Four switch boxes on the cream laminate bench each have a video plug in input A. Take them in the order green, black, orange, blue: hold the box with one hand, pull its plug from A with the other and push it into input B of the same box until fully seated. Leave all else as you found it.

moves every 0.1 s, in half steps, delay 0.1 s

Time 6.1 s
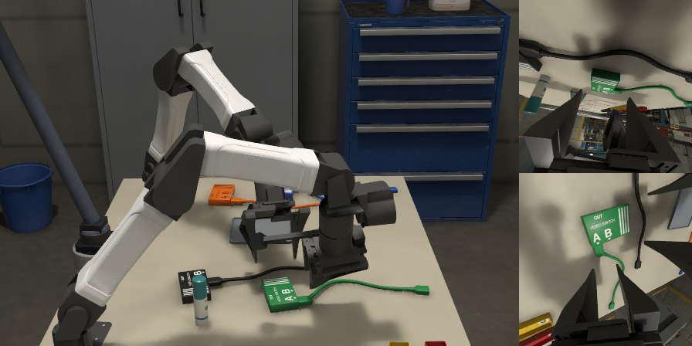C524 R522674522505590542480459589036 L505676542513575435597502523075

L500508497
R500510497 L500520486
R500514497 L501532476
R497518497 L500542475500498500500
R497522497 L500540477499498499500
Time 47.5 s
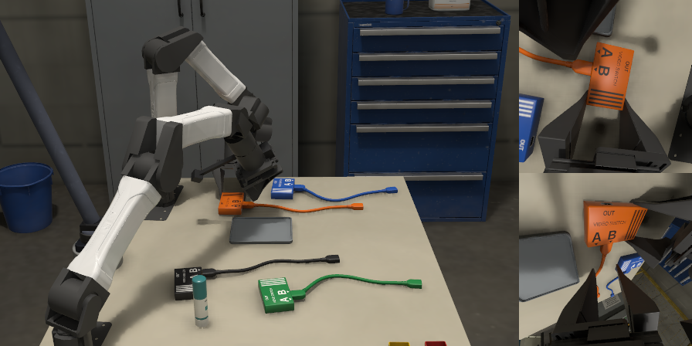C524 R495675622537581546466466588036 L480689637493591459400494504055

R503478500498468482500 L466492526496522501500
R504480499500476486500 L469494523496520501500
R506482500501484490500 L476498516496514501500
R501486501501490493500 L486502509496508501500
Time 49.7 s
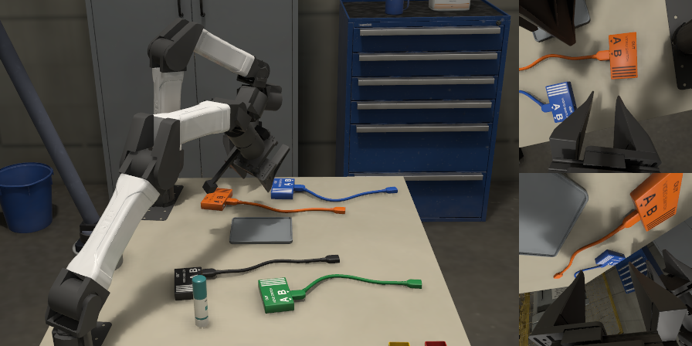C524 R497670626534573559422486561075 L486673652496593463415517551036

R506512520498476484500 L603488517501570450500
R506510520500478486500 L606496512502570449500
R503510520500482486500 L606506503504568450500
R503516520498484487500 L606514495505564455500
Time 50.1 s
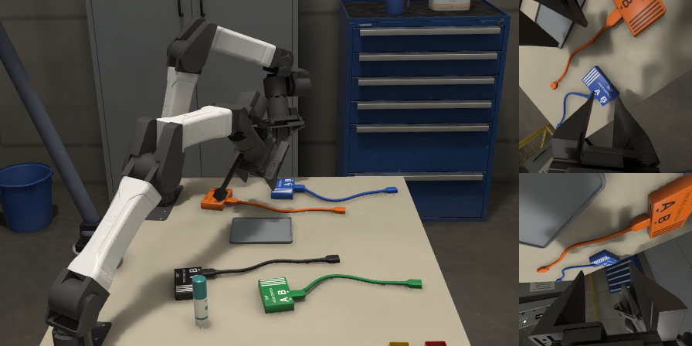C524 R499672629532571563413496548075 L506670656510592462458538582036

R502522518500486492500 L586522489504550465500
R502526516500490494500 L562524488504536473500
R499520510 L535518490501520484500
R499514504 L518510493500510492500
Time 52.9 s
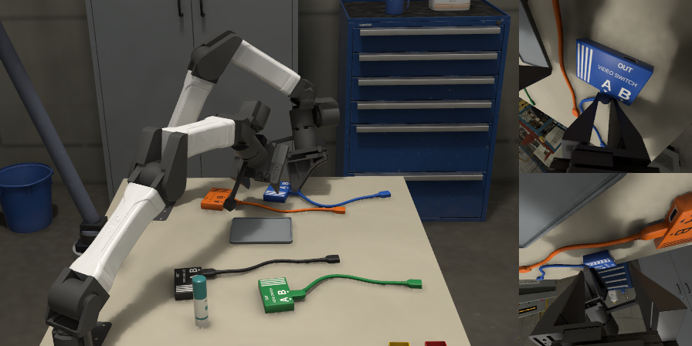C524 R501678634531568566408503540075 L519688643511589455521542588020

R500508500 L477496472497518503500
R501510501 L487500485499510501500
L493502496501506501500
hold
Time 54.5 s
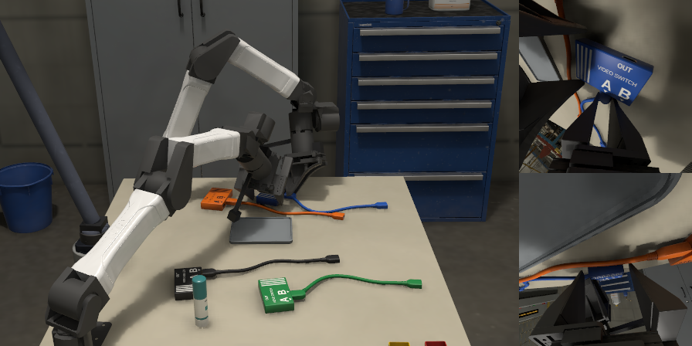C524 R503686635532569565409503541075 L516688639506589454533542585020

R501526493494500503460
R499528493494500503460
R500526492494502503460
R501526490494502503460
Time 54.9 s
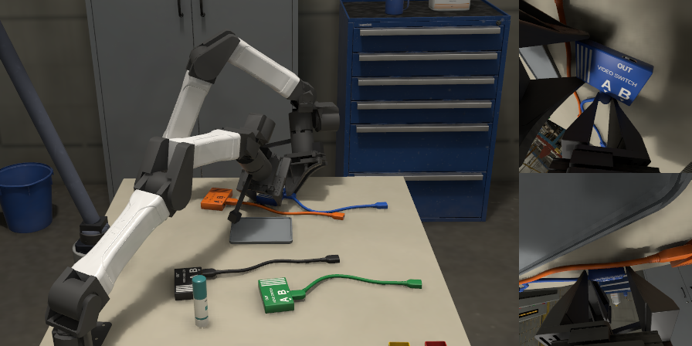C524 R504686635531569565409503541055 L516688639506589454533542585020

R500526492494500503490
R500526492494502503490
R500526492494502503490
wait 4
R467598451471498519500 L511502500500502494500
R430668409447496535500 L528502500500500489500
R391734354421494552500 L545496494497502480500
R341786311400488570500 L575482489494502466500
R267800314395472590500 L658444473484508425500
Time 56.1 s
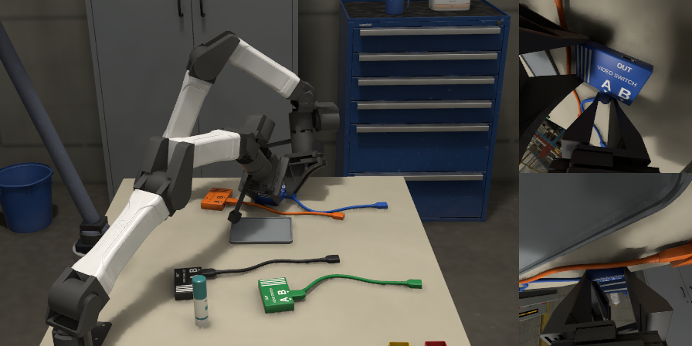C524 R502688635530570565408502540055 L517688639506589454533542585020

R217798323394460603500 L720412461478514394500
R276794314395476587500 L654434474484508428500
R365782309399502563500 L501478507501498501500
R426732347418512543500 L398518515508494558500
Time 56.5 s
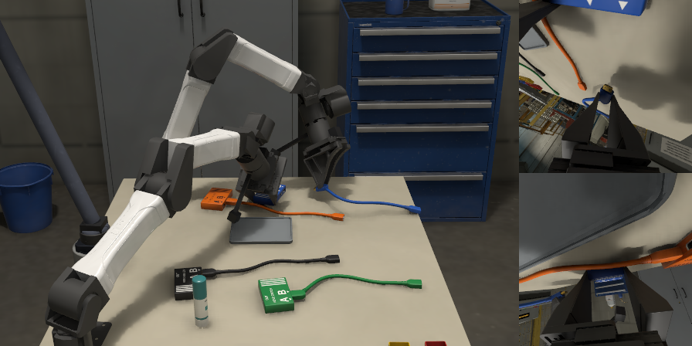C524 R499689635525572565406501535055 L535681636530581449546535582020

R465678393444514529500 L427512515510496552500
R489610439469510517500 L483512526507498524500
R505550477489508506500 L502522535503498508500
R503540486492506506500 L503520523
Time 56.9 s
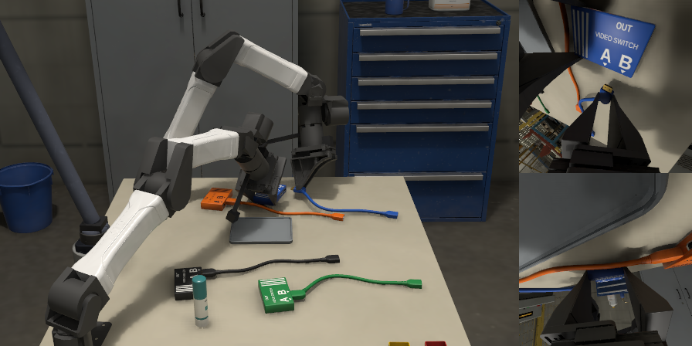C524 R501687635529570565408503538055 L522685641506589455532541585020

R507540484492508506500 L503510511
hold
hold
R491548480489502506500 L492498509501498501500
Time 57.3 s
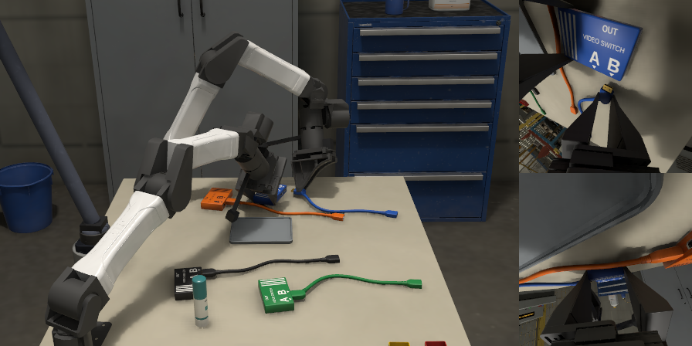C524 R502687635530570565408502540055 L523687643505589455532542585020

R480558478486500506500 L483496514501496501500
R484564470 L479498513
R486562472483502509500 L479500510500496500500
L482500507
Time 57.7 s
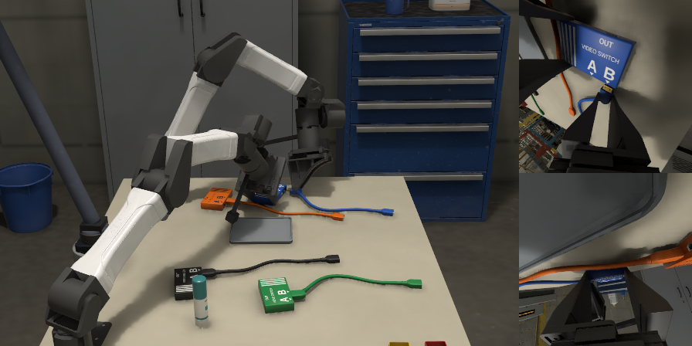C524 R501686636530569566408503539055 L520687645505589455530542586020

R484560473 L485500507
R495558468482504507500 L482502504503500503500
R500558466482506507500 L477504506501500507500
R500560466482506507500 L479504507
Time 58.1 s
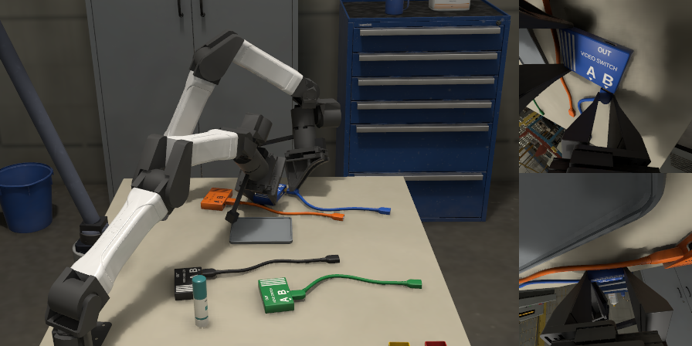C524 R502687635531569566408503540055 L518687645506589455530541586020

L479504507501500507500
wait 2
R485620424459510516500 L469502500503500511500
R473676379438514526500 L459500496504500516500
R471720332418520532500 L436500496505498527500
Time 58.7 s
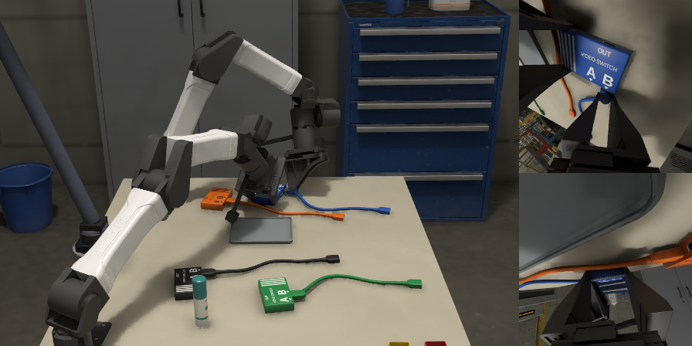C524 R502687635530570565408503540055 L518687645507589455530541586020

R478756282401528535500 L405498500506498542500
R506778228383542531500 L354490509508500566500
R532794179370558527500 L304480521509504590500
R549794161366564523500 L282466522510508605500
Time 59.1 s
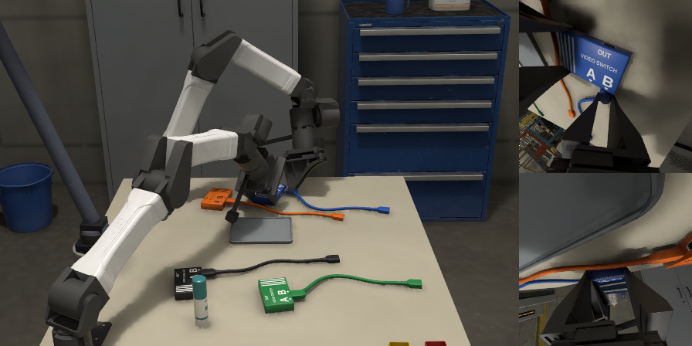C524 R502689634530571563409503541055 L517688646506590457529539587020

R558788154366568520500 L268456522510512613500
R561784154367568518500 L270460518508502606500
R563784153 L270466515508494597500
R570782148367570516500 L260460517508500606500
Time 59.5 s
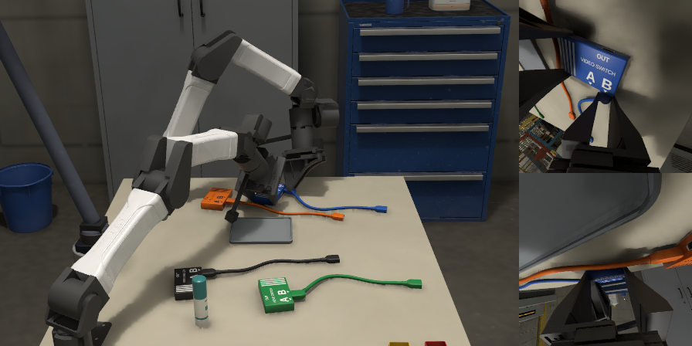C524 R502689633531572562409503542055 L515688646505590457529540587020

R570776157370570516500 L264454518510508613500
R541752224388552520500 L322474513508506586500
R504720302414532525500 L394496508506500551500
R456684376435508529500 L470502505502500516500
R422640437456490530500 L531502500498500487500
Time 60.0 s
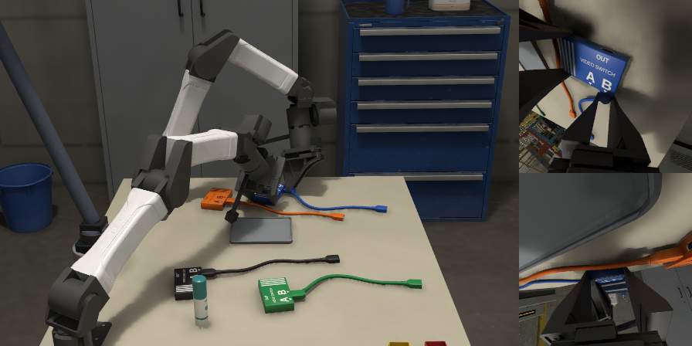C524 R502688634530570564409503540055 L516687646508590457531539587020

R445580471476492519500 L524502501498500490500
R477528492490498504500 L504502504500498500500
R490518493493500501500 L499502501500500503500
R483518495 L500502503
hold
R487518493494500503500
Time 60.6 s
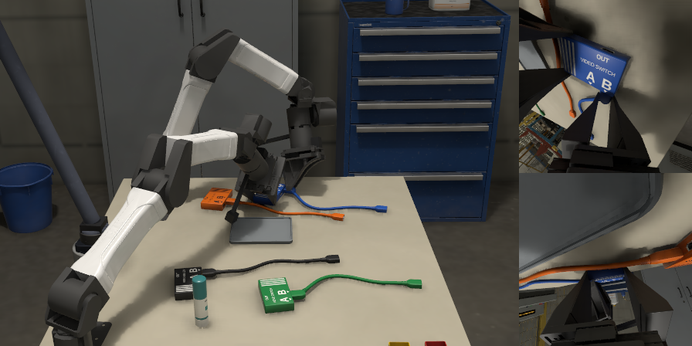C524 R501686636530569566408503539055 L516687646508589456531540586020

hold
R487520493
hold
R500500500500500500500
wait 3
R500500500500500500520
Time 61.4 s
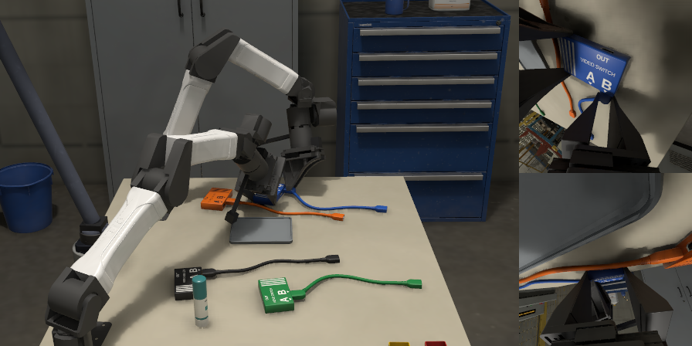C524 R501686636530568566408503539055 L516687646508589456531540586020

hold
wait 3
R497502494497500500500
R497502486494500503500
R494490477493500504500
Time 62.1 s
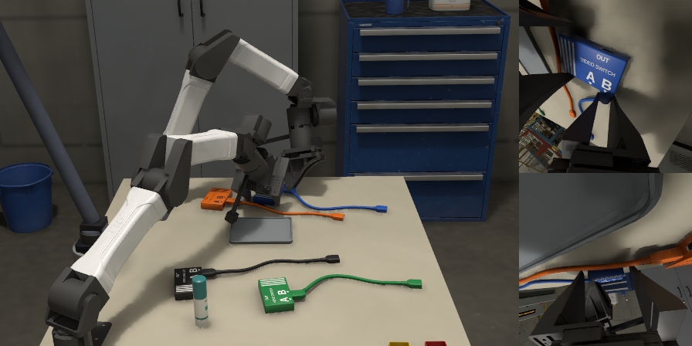C524 R501686636530568566408503539075 L516687646508589456531540586020

R487470476
R484448470 L511500511501494499500
R483434469 L524496521500486497500
R483430469 L534494534501476496500
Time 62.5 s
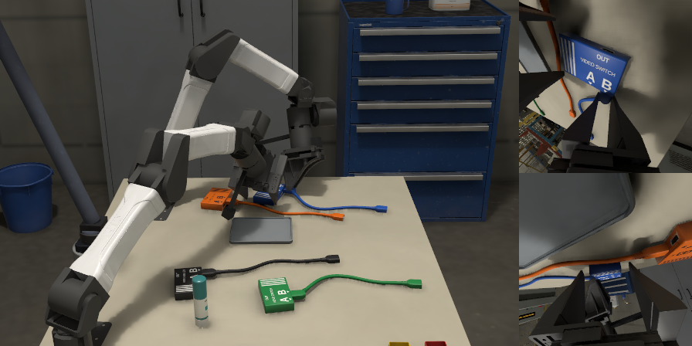C524 R500682632529571564408502539075 L517687646509589456530540587020

R488434472 L539494543500468494500
R490444476 L537496542500470494500
R490458479 L533498532500476497500
R490470482 L520500517499484499500
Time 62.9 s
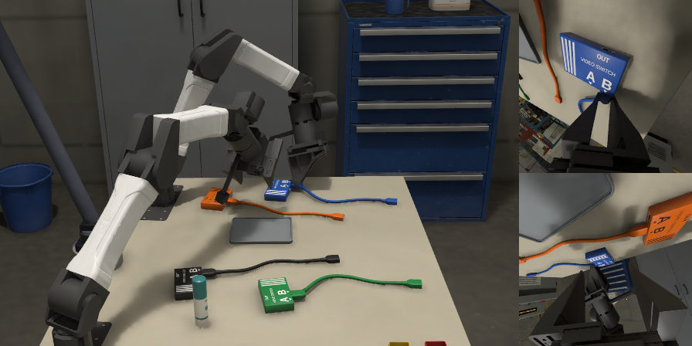C524 R497670627529571564408502539075 L522687653518589459515539591020

R493478485 L507504507500492500500
hold
L503504503500498500500
L501502504
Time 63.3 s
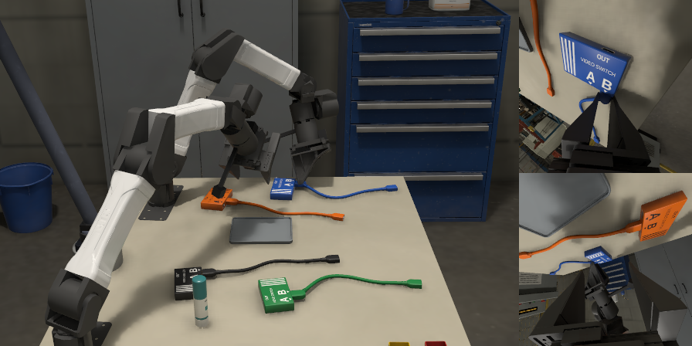C524 R496667625529571564408502539075 L524687655520589460509539592020

hold
L504502501500500500516
hold
R499490496
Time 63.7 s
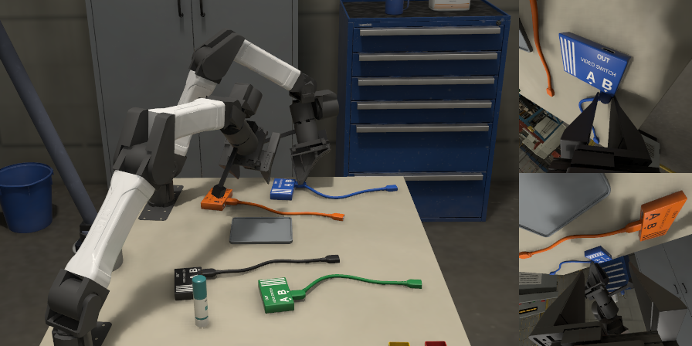C524 R496667625529571564408502539075 L524687655519589460509539591033

L503500506501498499500
hold
L504488504
L504472507
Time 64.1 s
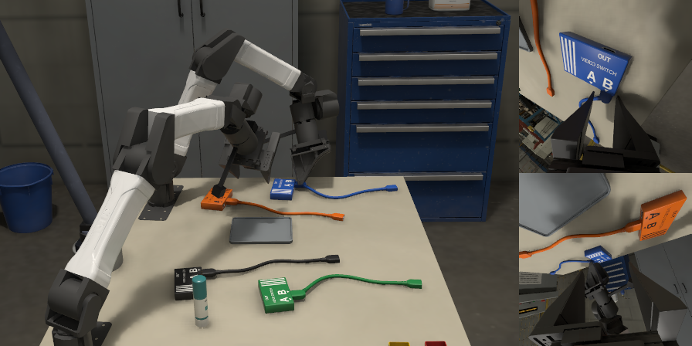C524 R496666625529571564408502539075 L524687655519589460508540591036

L507446513
L509424520
L509412523
L506414520
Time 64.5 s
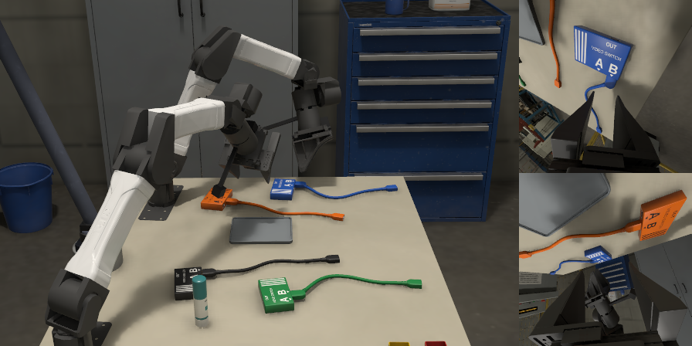C524 R496666625529571564408502539075 L525677657519589460508540591036

L502428516
L500446511
L499470507
hold
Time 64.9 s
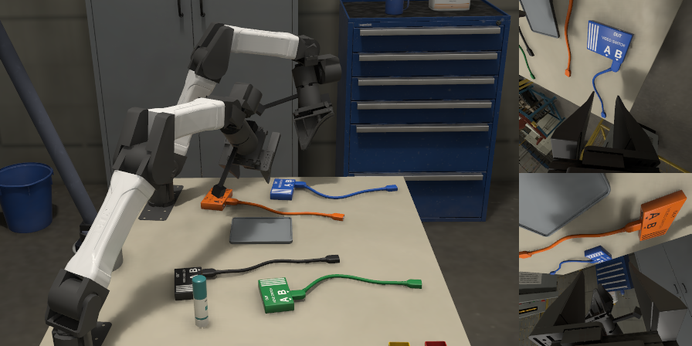C524 R496666625529571564408502539075 L526664660520589460508539592036

hold
hold
hold
hold
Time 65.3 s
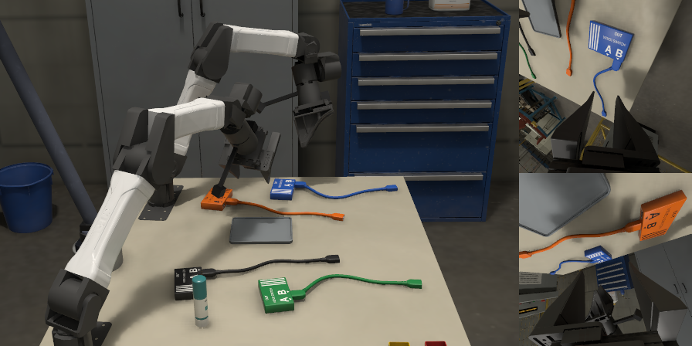C524 R496666625529571564408502539075 L526664660520589460508539592036

hold
hold
hold
hold
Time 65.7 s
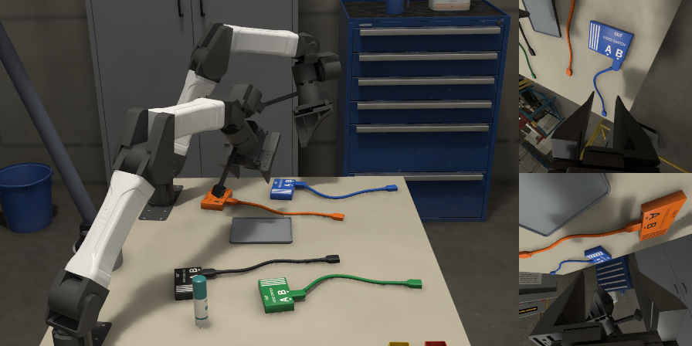C524 R496666625529571564408502539075 L526664660520589460508539592036

done
